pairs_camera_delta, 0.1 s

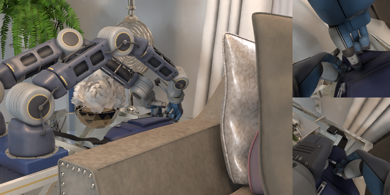R 77 98 1974, -54 81 21, 62 22 75, 0, tips 13 32 105, 14 45 105, 5 37 63, -8 34 55. L 42 100 2019, 5 92 38, -36 37 -85, 0, tips 13 -42 99, 19 -45 103, 4 -45 103, -11 -47 102. Camera 554, 1 -98 -22

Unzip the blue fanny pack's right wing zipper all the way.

R: position x=+13 y=+6 z=-15 rotation rx=-0.6 ry=+0.0 rz=-0.4 thumb thumb_x=-1 thumb_y=+0 thumb_z=+0 index index_x=-1 index_y=+1 index_z=+0 middle middle_x=+0 middle_y=+0 middle_z=+0 ring ring_x=+0 ring_y=+0 ring_z=+0 | L: position x=-1 y=+2 z=+1 rotation rx=+0.0 ry=-0.1 rz=+0.1 grip=+15 thumb thumb_x=+0 thumb_y=+15 thumb_z=+5 index index_x=-2 index_y=-11 index_z=+3 middle middle_x=-1 middle_y=-11 middle_z=+4 ring ring_x=+0 ring_y=-5 ring_z=+0
